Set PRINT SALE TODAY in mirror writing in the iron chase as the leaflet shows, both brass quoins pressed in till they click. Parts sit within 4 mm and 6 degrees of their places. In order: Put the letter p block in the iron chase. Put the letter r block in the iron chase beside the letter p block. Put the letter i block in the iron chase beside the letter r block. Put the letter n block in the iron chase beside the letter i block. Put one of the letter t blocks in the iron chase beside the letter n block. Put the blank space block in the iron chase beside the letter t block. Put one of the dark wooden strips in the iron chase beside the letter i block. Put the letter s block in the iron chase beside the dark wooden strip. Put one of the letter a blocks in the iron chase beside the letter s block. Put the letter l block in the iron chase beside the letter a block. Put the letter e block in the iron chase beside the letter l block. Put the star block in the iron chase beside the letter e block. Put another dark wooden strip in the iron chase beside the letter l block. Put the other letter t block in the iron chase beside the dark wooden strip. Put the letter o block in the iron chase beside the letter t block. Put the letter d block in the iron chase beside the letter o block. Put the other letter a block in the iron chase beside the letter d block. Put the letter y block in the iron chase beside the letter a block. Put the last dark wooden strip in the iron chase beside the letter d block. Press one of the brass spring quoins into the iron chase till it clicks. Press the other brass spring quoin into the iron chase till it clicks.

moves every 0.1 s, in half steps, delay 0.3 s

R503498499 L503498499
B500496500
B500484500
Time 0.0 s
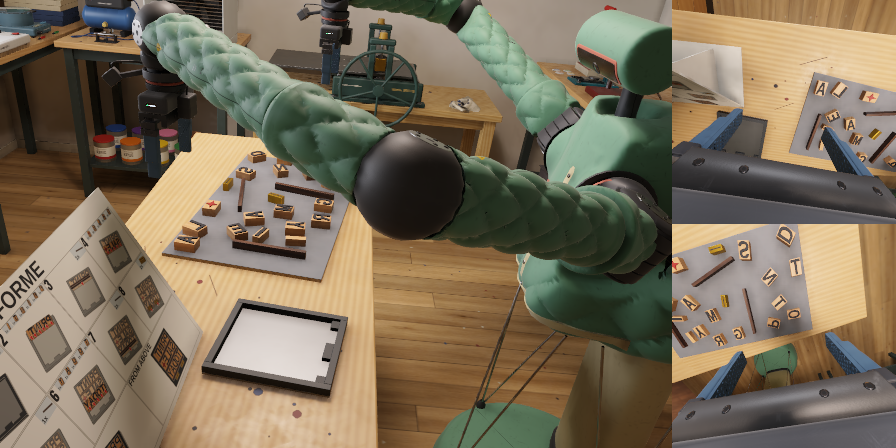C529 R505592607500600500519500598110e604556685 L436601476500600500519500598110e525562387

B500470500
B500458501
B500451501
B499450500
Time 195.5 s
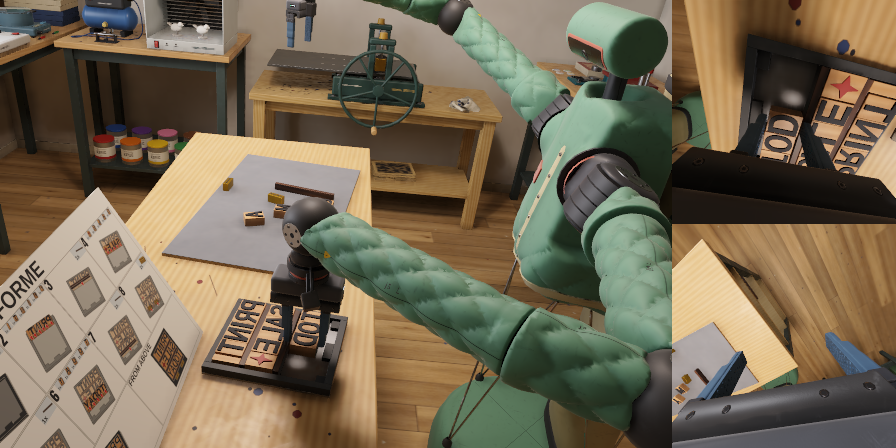C529 R482592702500600500540500591110e605563716 L498658432501600500402501518048e597606354

L487434545499540502507
L478446576500558500500
L473472596500566500500
L470486603500568500500
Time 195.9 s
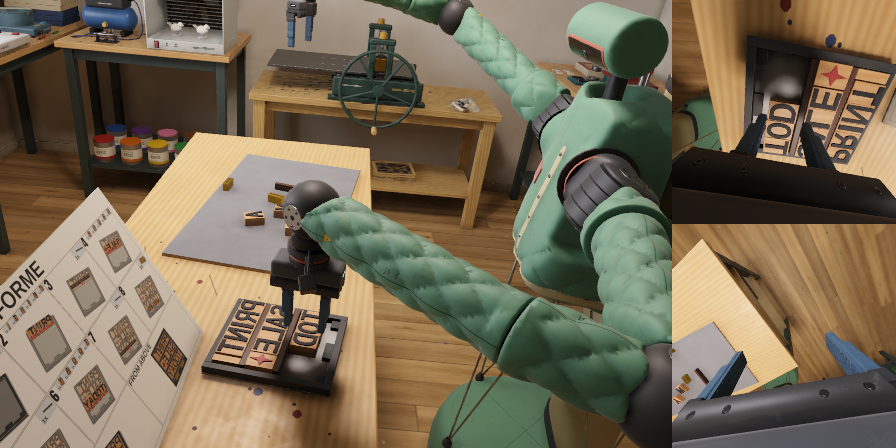C529 R482592702500600500540500591110e605563716 L497650435500600500404500528048e596605355

L471494600500570500500e406458552
L473496596500572500500e408458555
L474496594502570501500e415462556
L473498592502570501500
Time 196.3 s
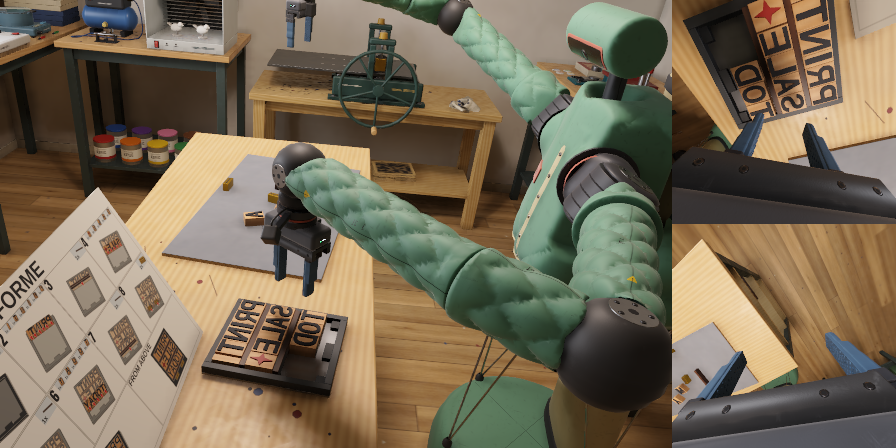C529 R481592702501600500540500592110e605563716 L491645455500600500428500569055e580596362

L474498590500570500500
L475498588500570500500
L475496588502570501500e422480569
L475496588502570501500e426480569
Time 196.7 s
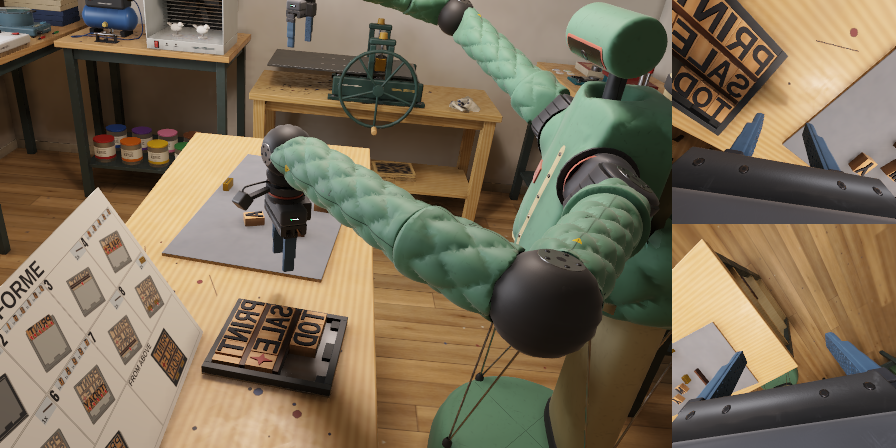C529 R482592702500600500540500591110e606563716 L485645474500600500472500596055e564588372

L475496588502570501500e426482573
L474498590500570500500e427488576
L473498592500570500500e427492580
L472500593502570501500e430496584
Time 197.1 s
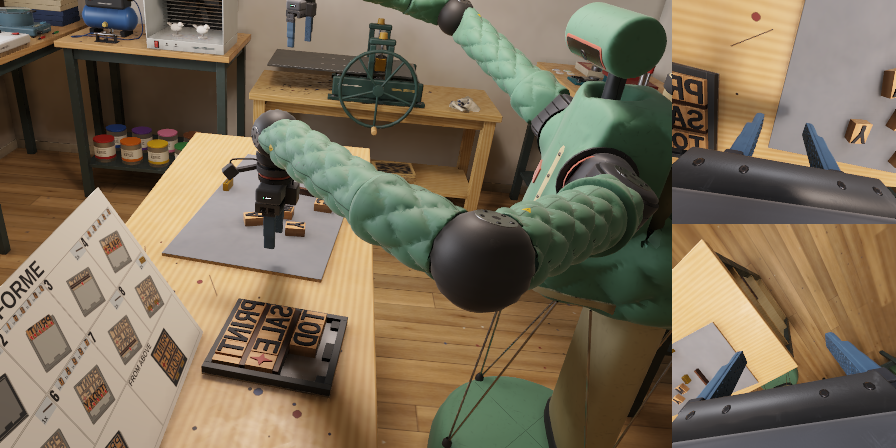C529 R482592702500600500540500591110e606563716 L479645493500600500523500597055e549584385

L472502593502568501500
L471510595502568501500
L473516592501564503500
L476524582501556503500e445512585
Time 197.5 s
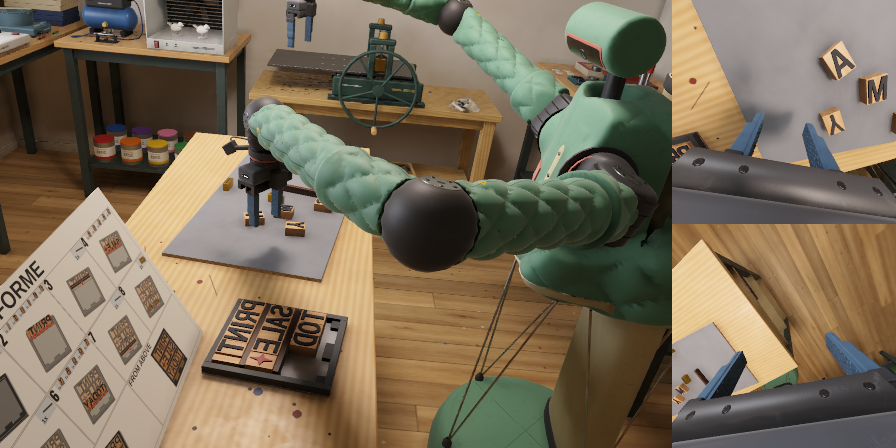C529 R482592703500600500540500591110e606563716 L473645513501600500568499573055e536581400

L481524566500544500500
L486518547502532501500
L493514528502520501500
L497504510
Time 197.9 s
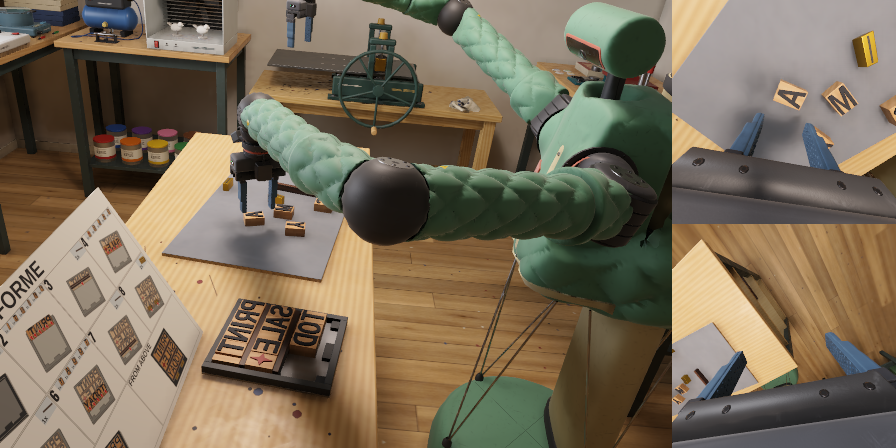C529 R482592703500600500540500592110e606563716 L467649531500600500592500538055e524582416

L501500503500504500500
hold
hold
hold
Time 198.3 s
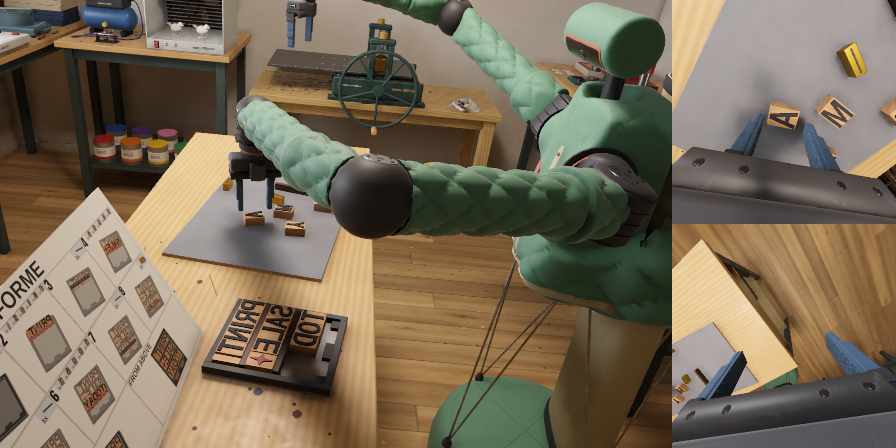C529 R482592703500600500540500591110e606563716 L466652537501600500597499526055e521584423

hold
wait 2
L503498495
L504498493
hold
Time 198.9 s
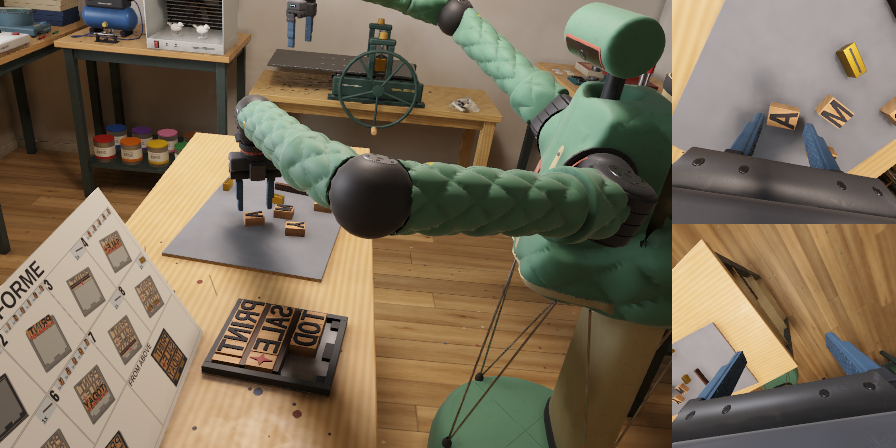C529 R482592703500600500540500591110e606563716 L466652537501600500597499525055e520584423

hold
hold
L499502497499498502500
L499508497
L499514497
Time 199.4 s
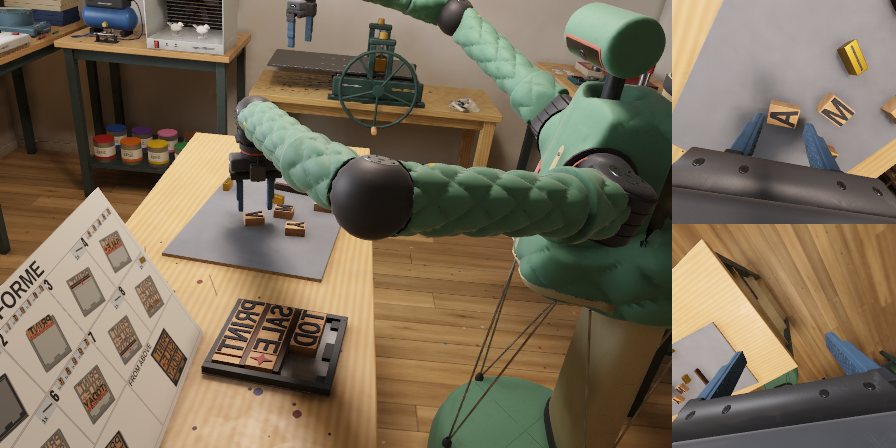C529 R482592703500600500540500591110e606563716 L466652537501600500597499525055e521584423

L501516498
L501514498
L501508498
L501502498
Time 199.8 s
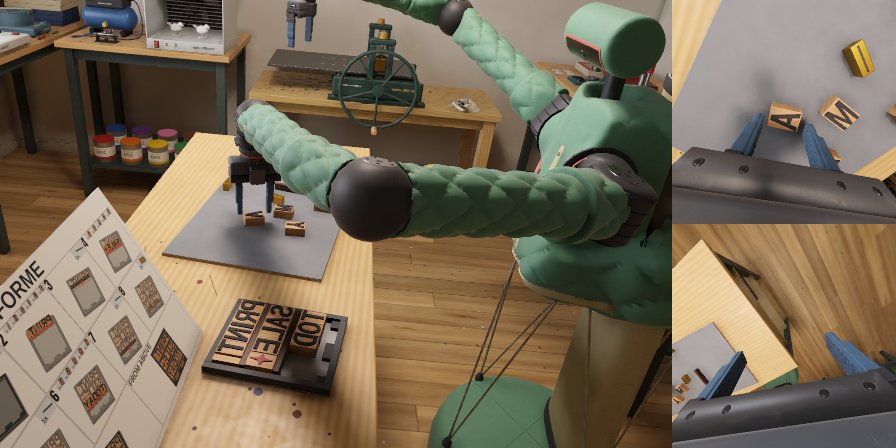C529 R482592703500600500540500591110e606563716 L465655537500600500597500526055e520585423

hold
L503498499502500501483
hold
hold
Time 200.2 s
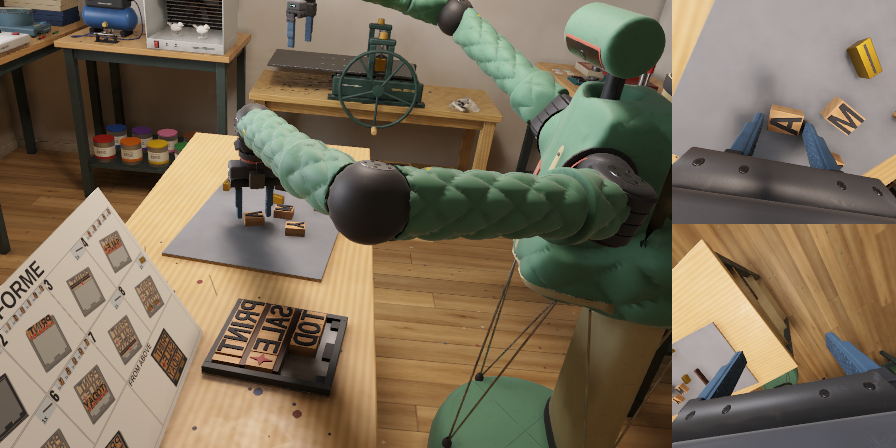C529 R482592703500600500540500591110e606563716 L465657537500600500597500526055e520586423

hold
hold
L502498496500500500493
hold
L501498498500500500504
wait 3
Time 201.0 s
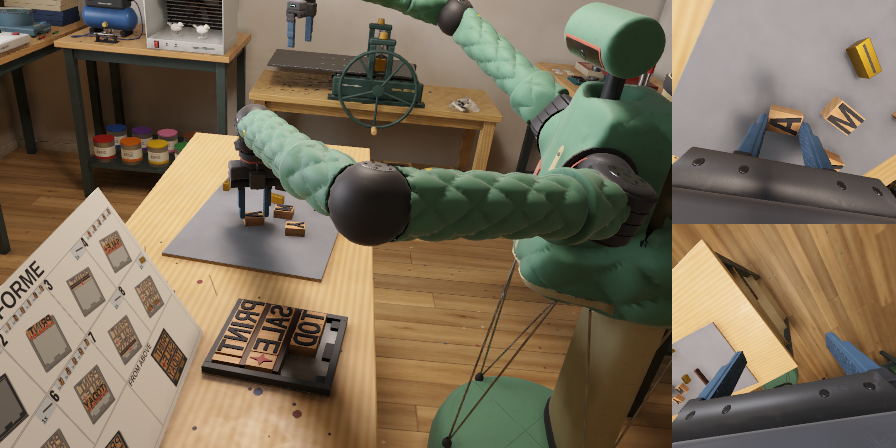C529 R482592703500600500540500591110e606563716 L465657537500600500597500526044e520587423

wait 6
L503484499
L503466495e497488510
L507442481500502500500e506478496
L512426461500506500500e518474477
L523442426500508500500
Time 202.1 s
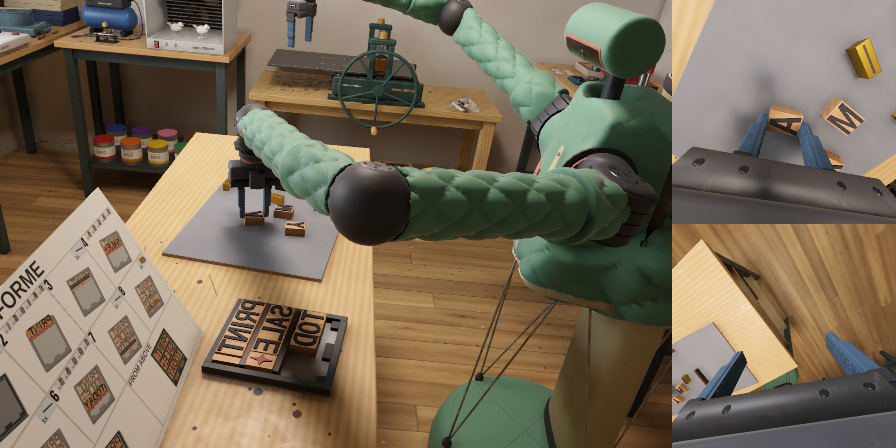C529 R482592703500600500540500591110e606563716 L465656537500600500597500526044e520586423

L531464395500510500500
L535486379500512500500e555516411
L534494376500514500500e561516412
L535498377498514499500e564520415
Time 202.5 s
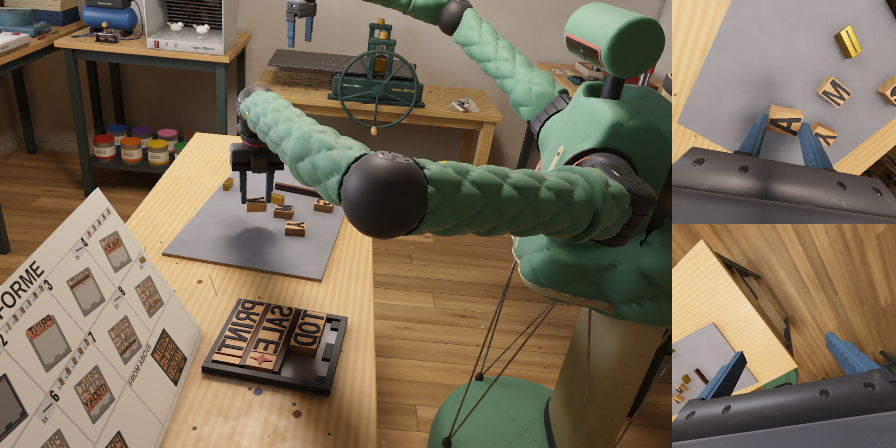C529 R482592703500600500540500592110e606563716 L468644529499600500597501523044e526581415

L537498378498514499500e566528419
L535496377498514499500e573526420
L536498375501514498500e578528422
L536498375501516498500e580530428
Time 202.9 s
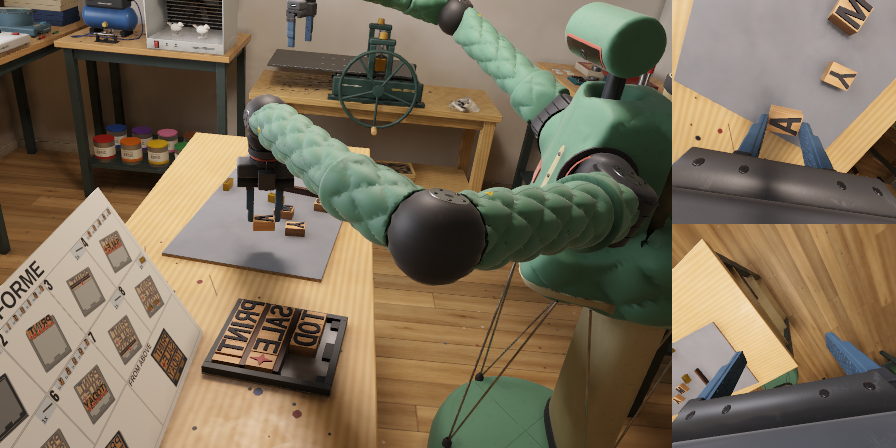C529 R482592702500600500540500591110e606563716 L475643504499600500599501513044e540584394

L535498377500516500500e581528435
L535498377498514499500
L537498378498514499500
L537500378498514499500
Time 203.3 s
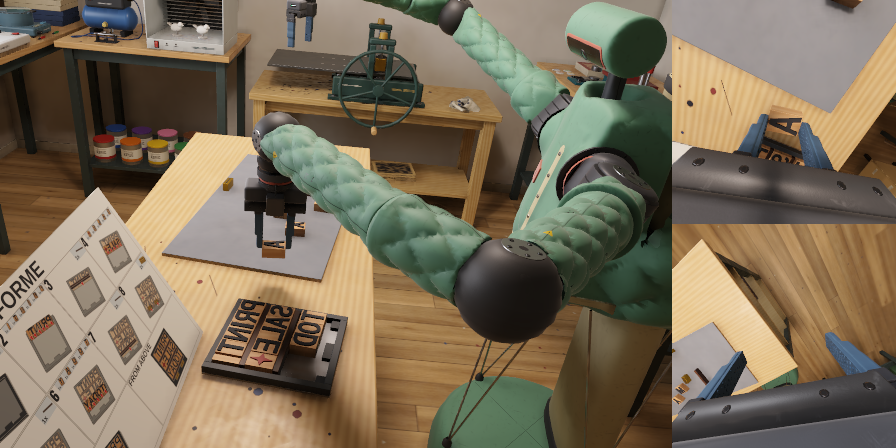C529 R482592702500600500540500591110e606563716 L482643478500600501600500503044e558590376

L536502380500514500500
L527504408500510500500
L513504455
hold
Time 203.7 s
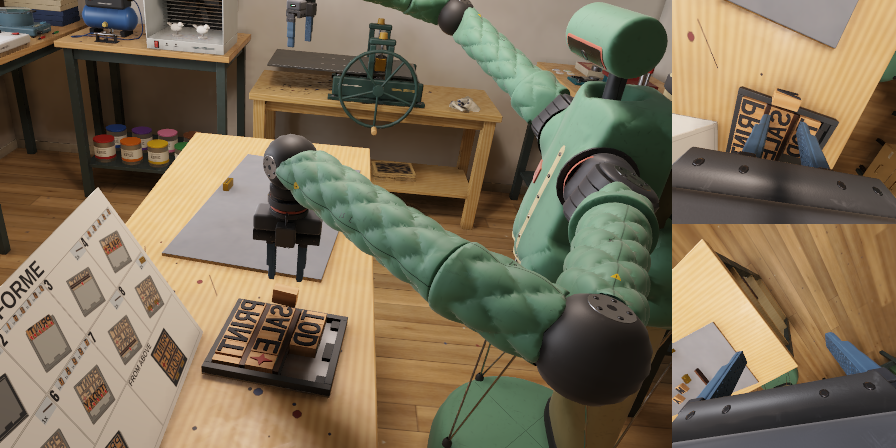C529 R482592702500600500540500592110e606563716 L489643452500600500600500492038e578598363

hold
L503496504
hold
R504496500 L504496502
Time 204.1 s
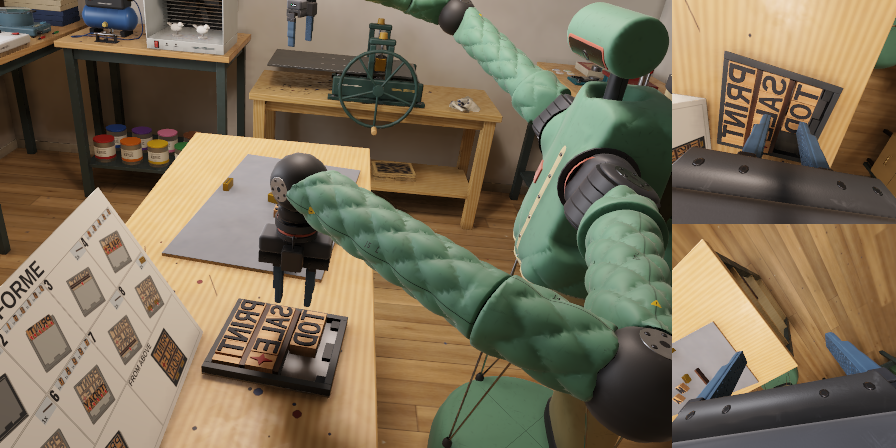C529 R482592702500600500540500591110e605563716 L492644440500600501599500487038e588602358

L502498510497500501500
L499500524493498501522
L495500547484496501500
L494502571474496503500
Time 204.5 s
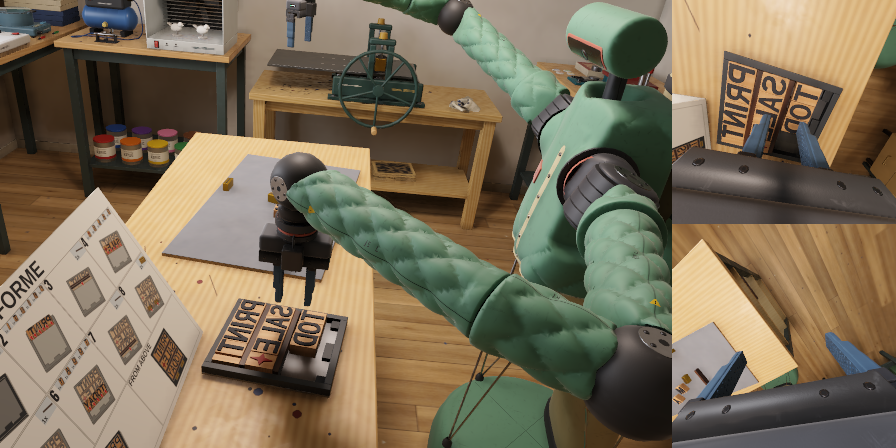C529 R482592702500600500540500592110e605563716 L492644440500600500599500488038e588602358

L494504590462494504500
L492504603454492504500e360446592
L491502605449492504500
L492498603450492502500
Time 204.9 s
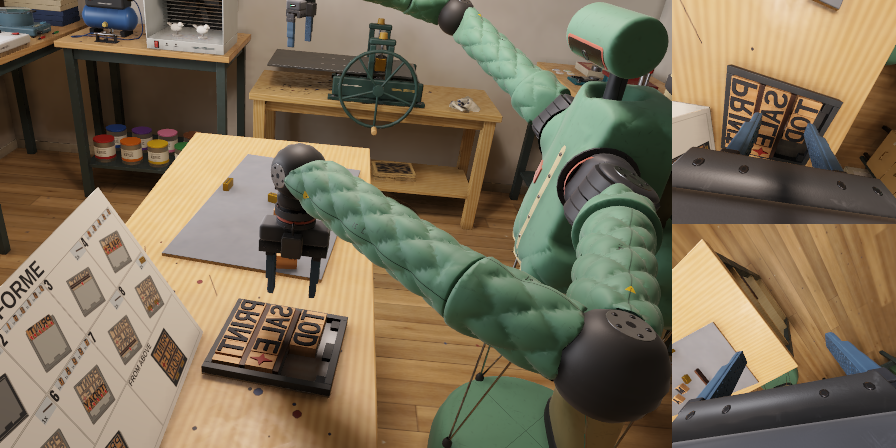C529 R482592702500600500540500591110e605563716 L491645449499599490599500490060e578598363

L495500593454492502500
L495500587462494501500e389458628
L496498581466494501500e406434632
L495496569470494501500e426422629
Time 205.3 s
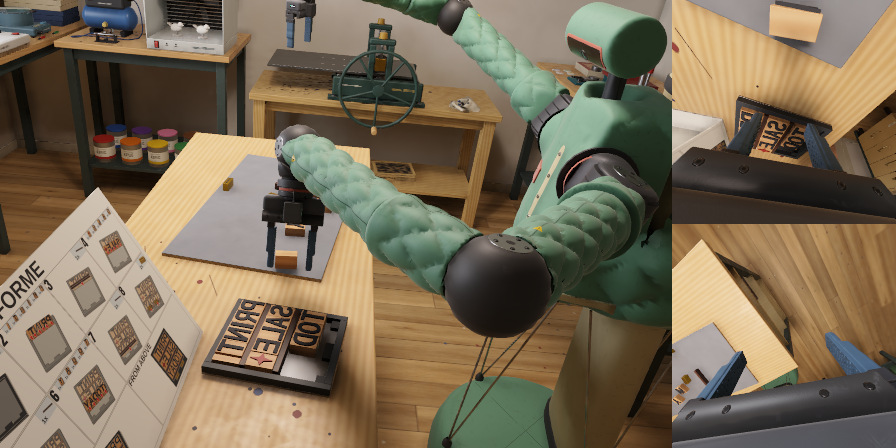C529 R481592702501600500540500592110e605563716 L489646471498590456600500496060e550588383

L497498556478496500500e445438609
L499498538487498500500e463464575
L501500521e477484547
L500498504498500499500e487494527
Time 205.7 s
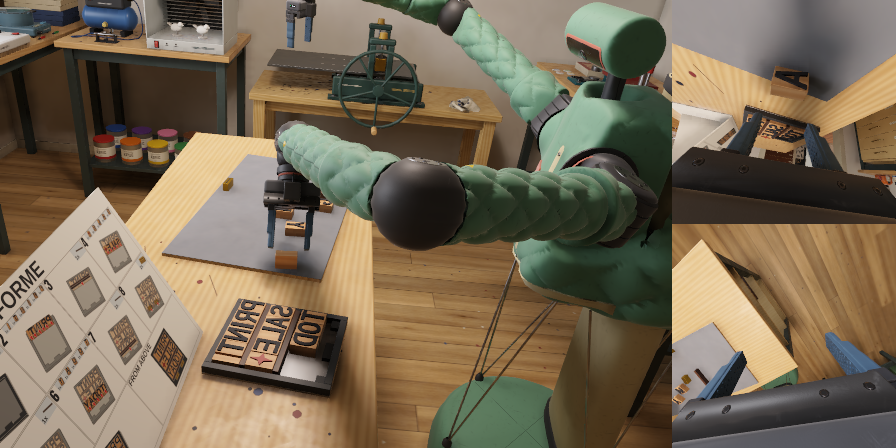C529 R482592703500600500540500592110e606563716 L488646488500575434600500500060e531575409

L501498498500500500500
hold
hold
hold
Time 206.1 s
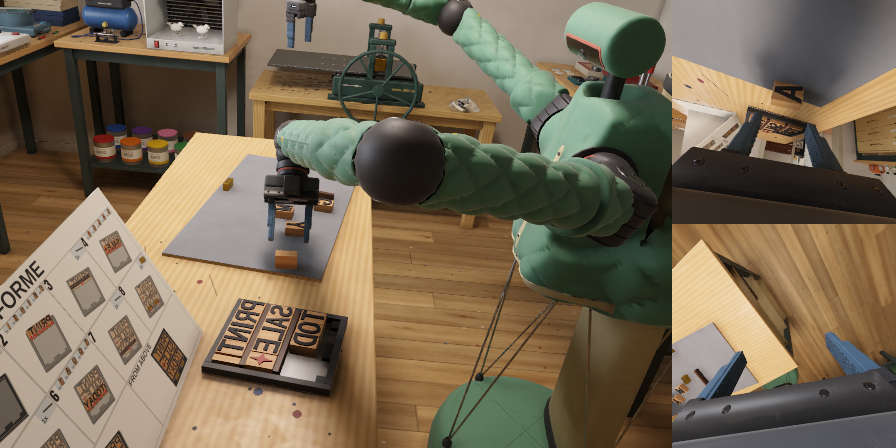C529 R482592703500600500540500591110e606563716 L487647493501571429600500501060e527569418

hold
hold
hold
hold
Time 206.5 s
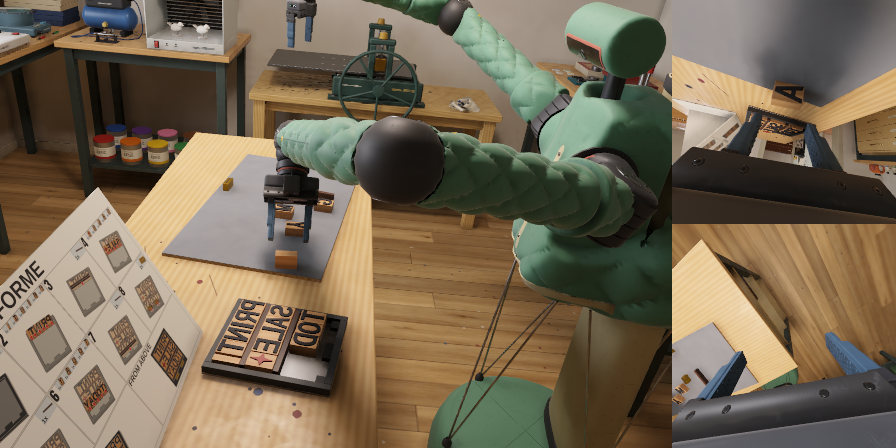C529 R482592703500600500540500591110e606563716 L487646494501571429600500501060e527569419

hold
L502498496
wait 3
L500512496500496500500e490494520
L499526497501494498500e490482531
L499534497e489476537
L499534497e489480537
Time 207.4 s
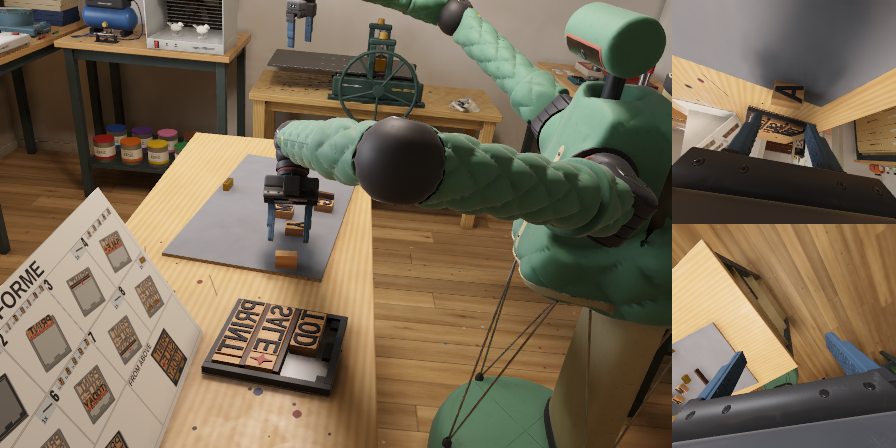C529 R482592703500600500540500591110e606563716 L487647493501571429600500502060e527569418

L502530496e488492530
L504526497
L502518496
L501510498
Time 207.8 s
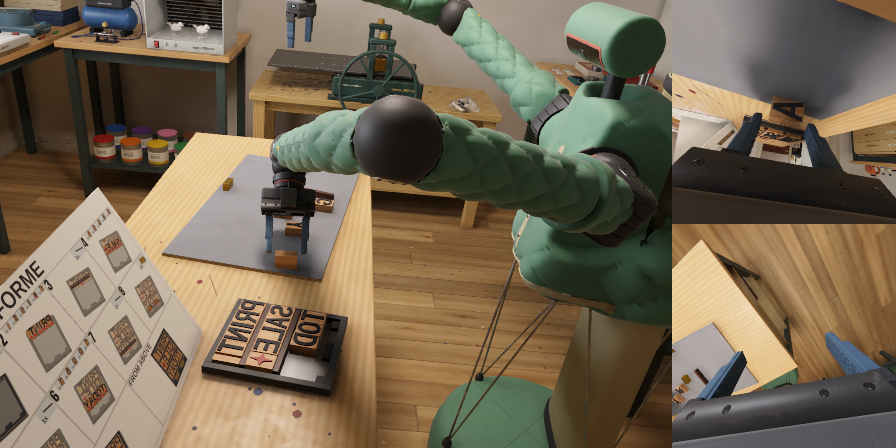C529 R482592703500600500540500591110e606563716 L487654493503571429600499504060e527563423

L501504498
hold
L503498499500500500478
hold
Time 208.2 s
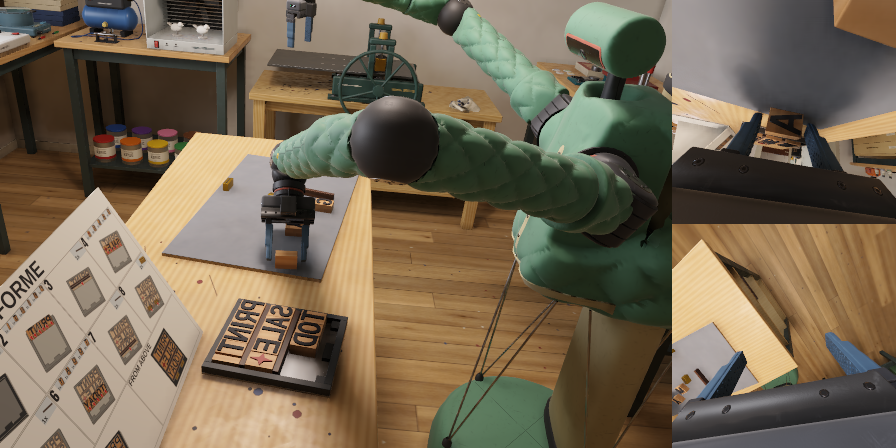C529 R482592703500600500540500592110e606563716 L487658493503571429600499504060e526564424

hold
hold
hold
L502498496500500500493
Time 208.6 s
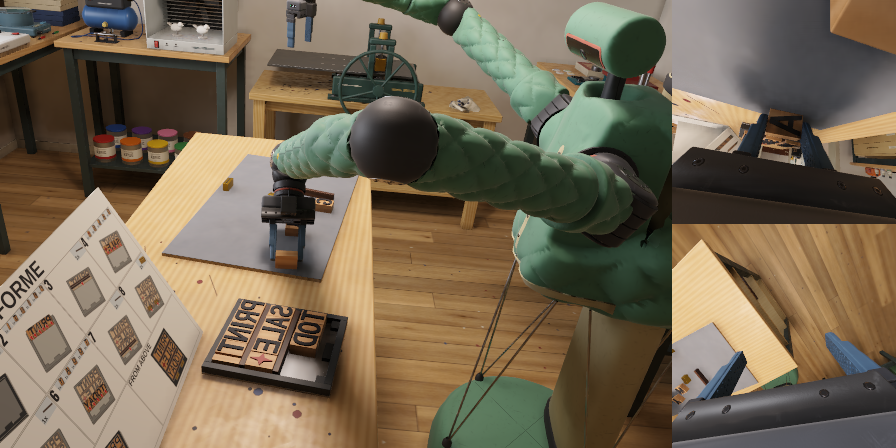C529 R482592703500600500540500591110e606563716 L487658493503571429600499504044e526564425

hold
L501498498500500500504
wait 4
L501486498501500503500
L503474499
L503464499508500502500
L503462499515502501500
L502472501524502501500
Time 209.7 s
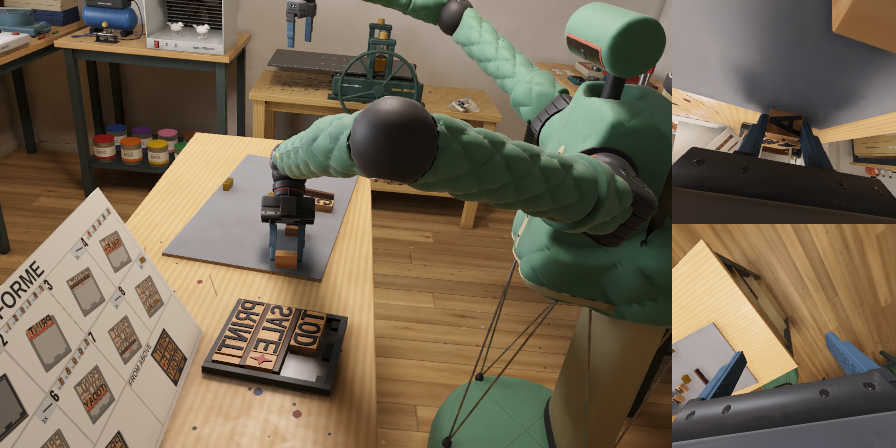C529 R482592703500600500540500591110e606563716 L487657493503571429600500504044e526564425

L502484505535504501500e524514451
L504494506547506500500e532526433
L505492509555508500500
L505492509563510499500
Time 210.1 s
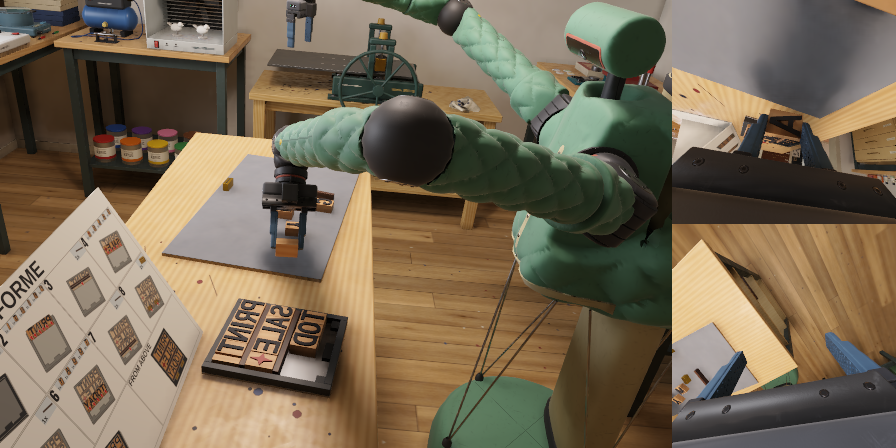C529 R482592703500600500540500592110e606563716 L487651494502577437600501503044e530562418

L504494511568510498500
L504496511571510497500e558572408
L505500512572510495500e562570414
L505502513572510493500e559574424
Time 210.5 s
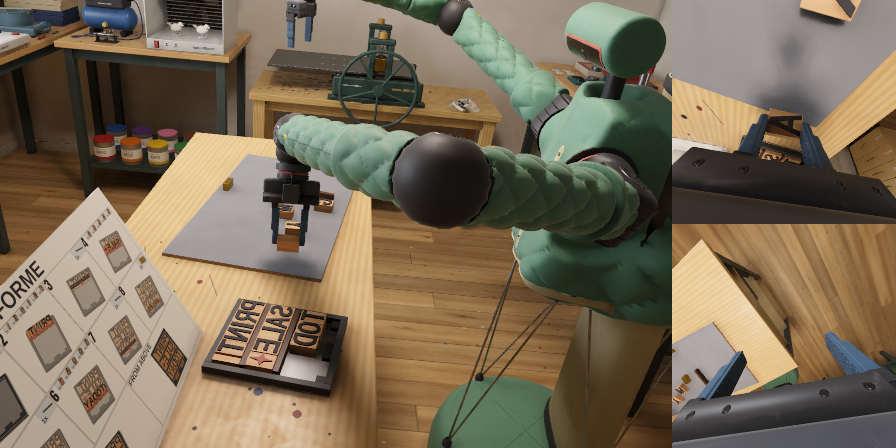C529 R482592703500600500540500591110e606563716 L487650496499595469600500497044e540569400

L503504512570508494500e553576437
L504506511566508492500e543572452
L505508509560508491500e536562462
L505506509553506492500
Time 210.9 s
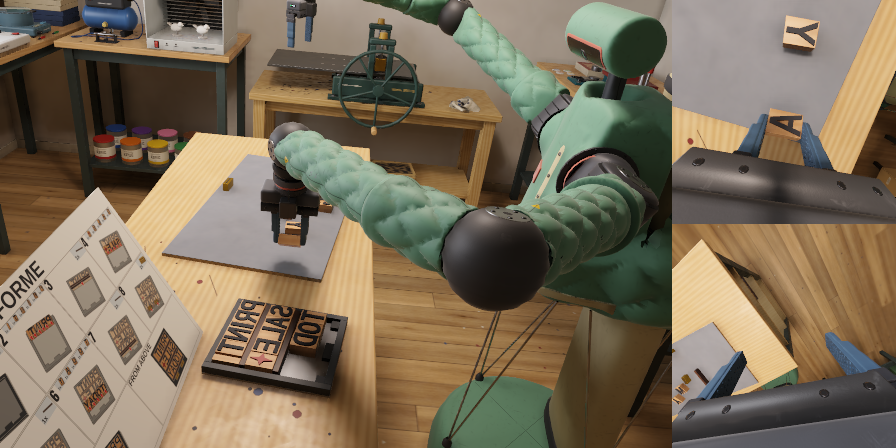C529 R482592703500600500540500591110e606563716 L488650499502598519599500490044e554584381

L503504508543506494500
L504504506531504495500
L502504505521502497500
L503512504
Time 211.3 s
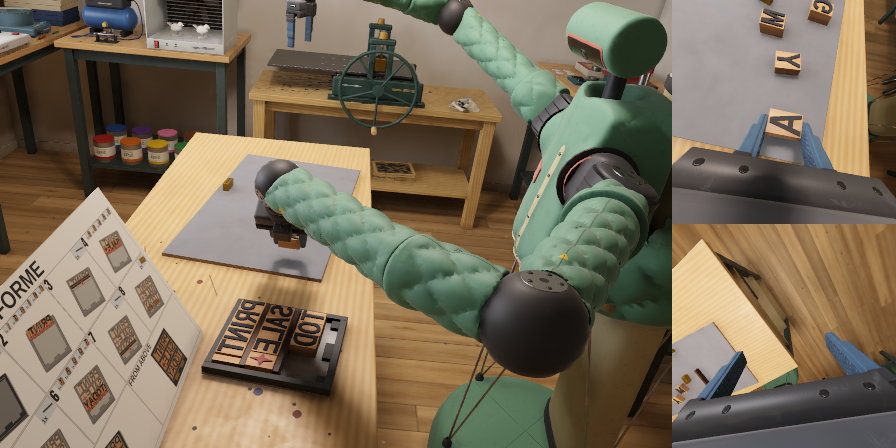C529 R482592702500600500540500591110e606563716 L488651501509581557599500484044e563596371

L504522502
L504526500
L503524499
L500516500
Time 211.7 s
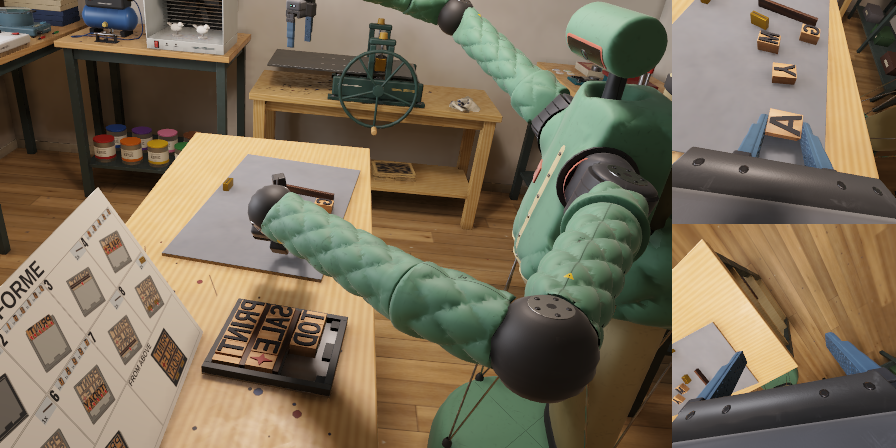C529 R482592702500600500540500591110e606563716 L488653502512570570598500482044e566602369

L502508501
hold
L503500499500500500511
hold
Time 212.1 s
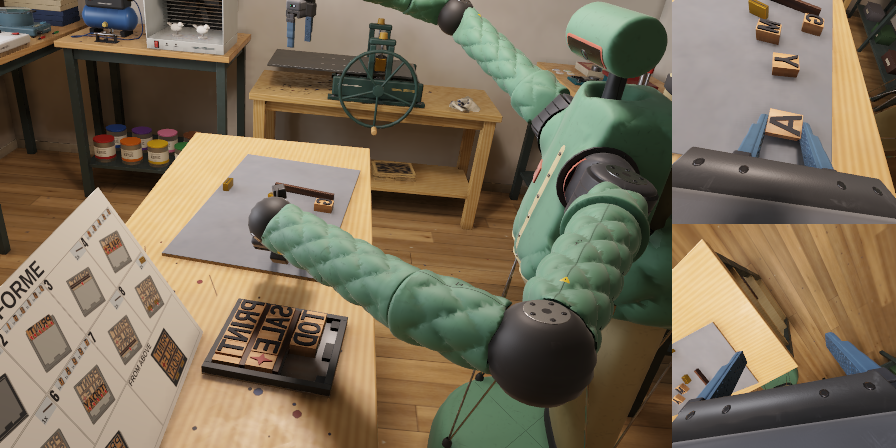C529 R482592702500600500540500592110e606563716 L488659502513570570598500482044e566603369

hold
L502496501
hold
hold
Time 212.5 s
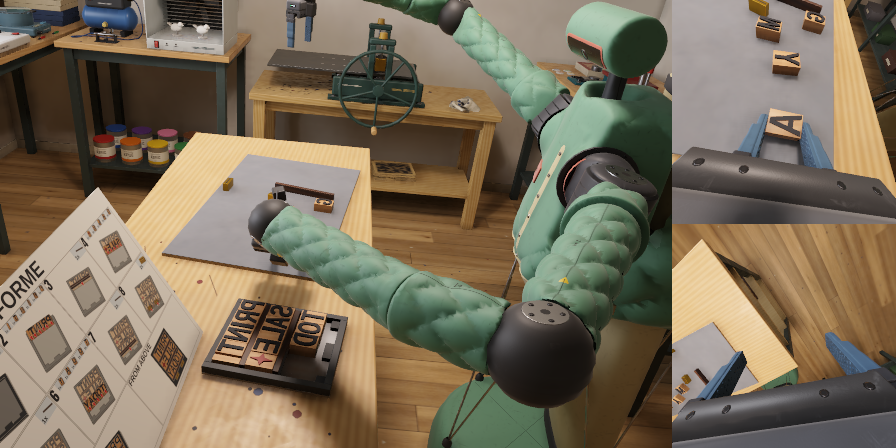C529 R482592702500600500540500591110e606563716 L489659502513570570598500482047e565604369

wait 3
L504496502e486492511
hold
L502496501
hold
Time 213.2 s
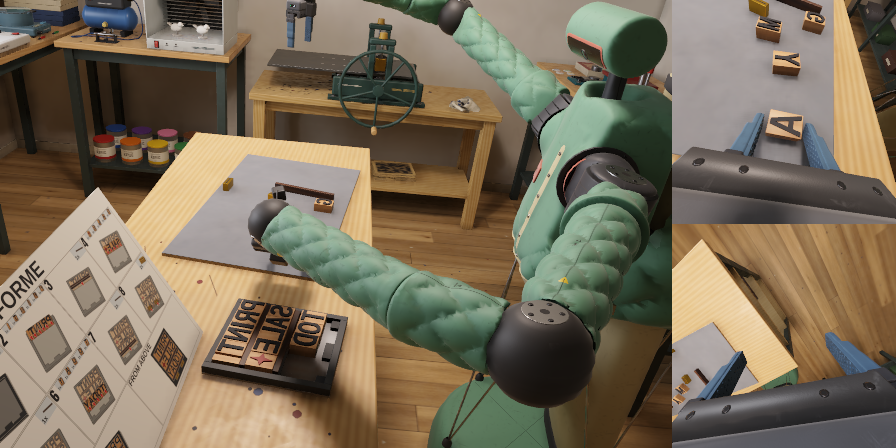C529 R482592702500600500540500591110e606563716 L489659502513570570598500482055e565604369

hold
L502492501496500500500
L503486499488500501500
L503482499478502505500
L500482500468502507500
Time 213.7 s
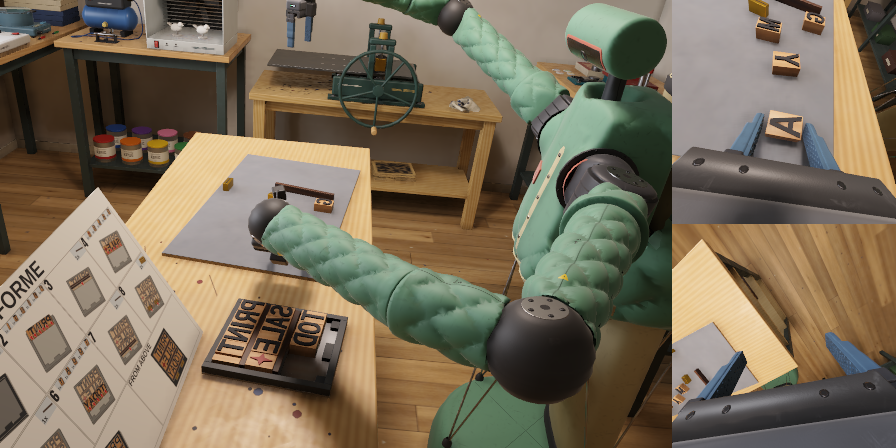C529 R482592702500600500540500591110e605563716 L489659502513570570598500482055e565603370

L502482501461500508500
L502484501461500508500
L503484499461500508500e457454539
L501486498461500508500e454452544
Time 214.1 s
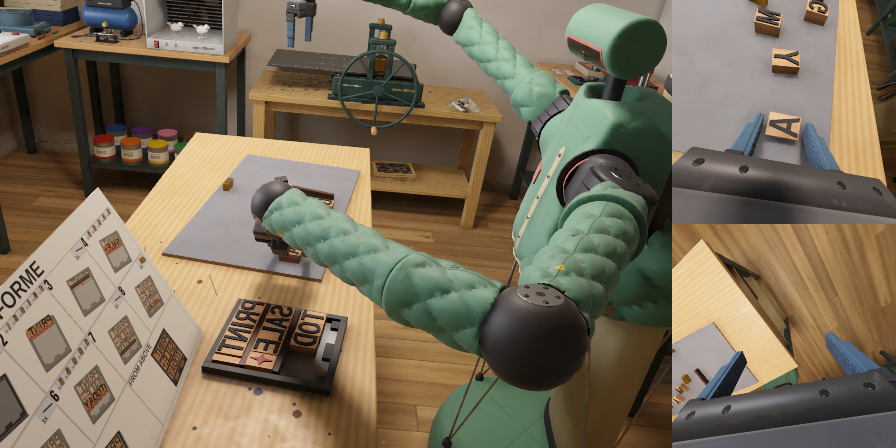C529 R482592702500600500540500591110e606563716 L488657502511580559598500481055e562598372

L503486499461500508500e452452548
L503490499461500508500e450458553
L503492499463502507500e451460554
L500492500466502506500e454462553
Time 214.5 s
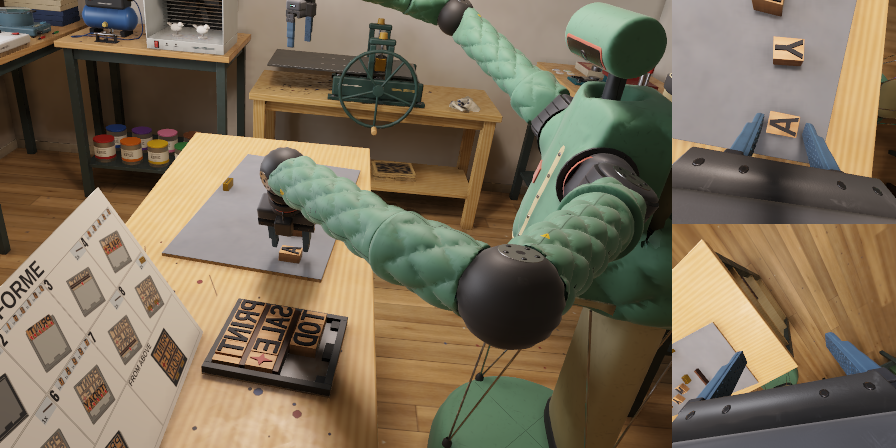C529 R482592702500600500540500591110e606563716 L488654502506594534598500482055e556589378

L501494498473500505500
L503494499483500503500
L503496499492500503500
L503498499497500501500
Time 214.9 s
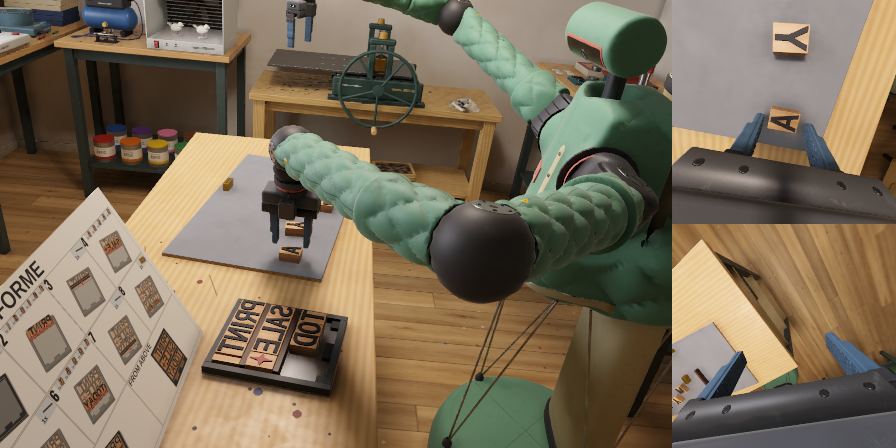C529 R482592703500600500540500591110e606563716 L488653502502600508598500481055e548581387

hold
hold
hold
hold
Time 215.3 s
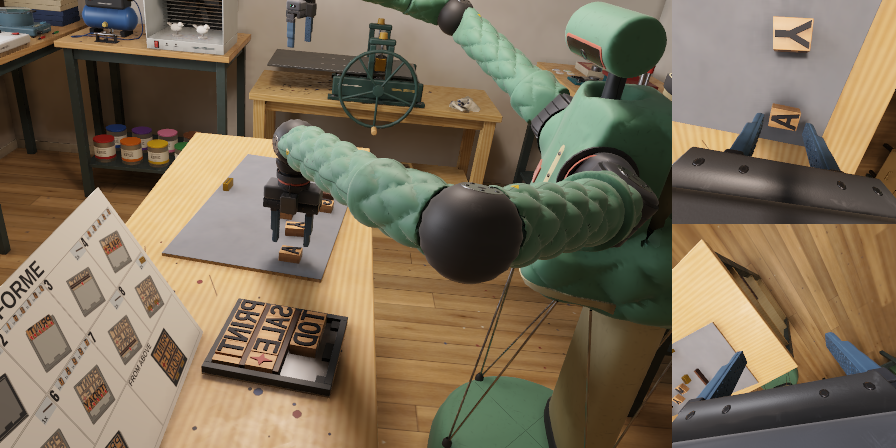C529 R482592703500600500540500591110e606563716 L488652502500600500598500481055e546578390

L502502496
L503508495
L503516495
L502516496
L501514498
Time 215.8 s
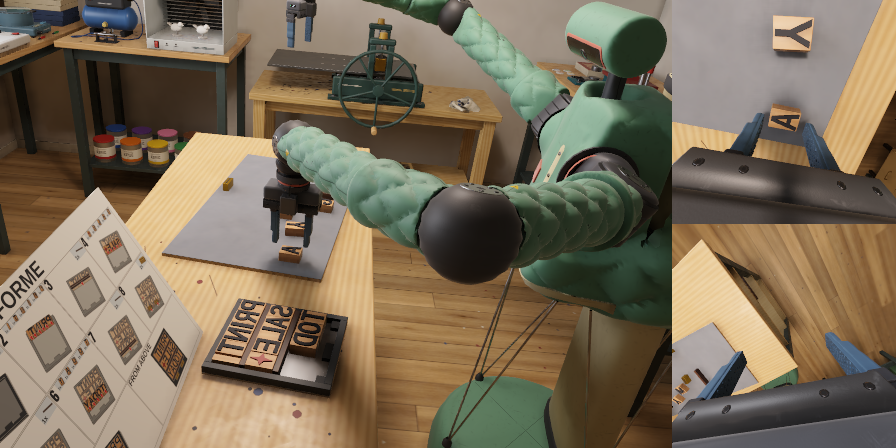C529 R482592703500600500540500591110e606563716 L488653501500600500598500481055e546578390

L503508499
L503504499
hold
hold
